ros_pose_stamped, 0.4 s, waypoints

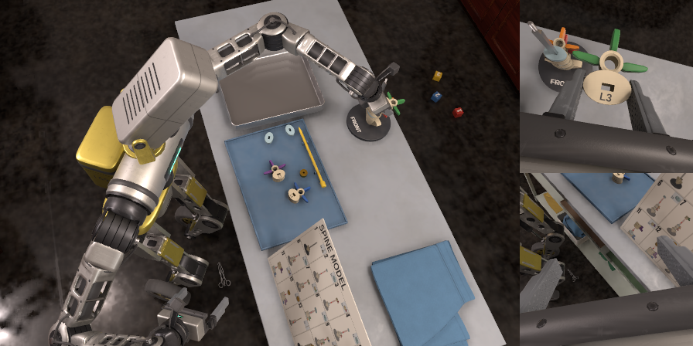R 283 -286 262, 18 78 -60, 95 3 32, 110. L 607 407 291, 46 34 -82, 58 -81 0, 48. Base. Camera 472 -455 1477, -12 41 -91, 95 30 1
right_pose: {position: {x: 0.2831, y: -0.2864, z: 0.2623}, orientation: {x: -0.573, y: -0.688, z: -0.398, w: 0.200}}
right_gripper: {position: 0.1100}
left_pose: {position: {x: 0.6070, y: 0.4074, z: 0.2907}, orientation: {x: -0.908, y: -0.292, z: -0.285, w: 0.093}}
left_gripper: {position: 0.0478}
base: {forward: 0.0000, left: 0.0000, turn_left: 0.000}

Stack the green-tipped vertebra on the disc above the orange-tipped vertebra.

right_pose: {position: {x: 0.2830, y: -0.2865, z: 0.2623}, orientation: {x: -0.573, y: -0.688, z: -0.398, w: 0.200}}
left_pose: {position: {x: 0.5975, y: 0.5220, z: 0.2883}, orientation: {x: -0.907, y: -0.293, z: -0.288, w: 0.095}}
left_gripper: {position: 0.0378}
base: {forward: -0.0001, left: 0.0000, turn_left: 0.000}
